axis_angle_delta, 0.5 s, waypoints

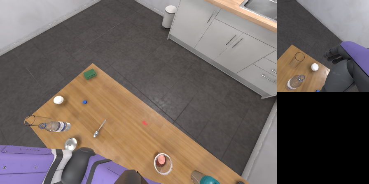R 582 319 433, 1 1 -100, 100 0 1, 93, tips 15 -10 122, 21 103 119, 4 105 123, -13 105 119, -28 101 98. Base. Head -47 69. Camera 238 -41 781, 25 -27 -93, -73 -68 0

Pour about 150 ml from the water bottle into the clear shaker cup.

position: 1.4 -2.6 -5.0; rotation: 0.90 -0.29 -0.33 13.0
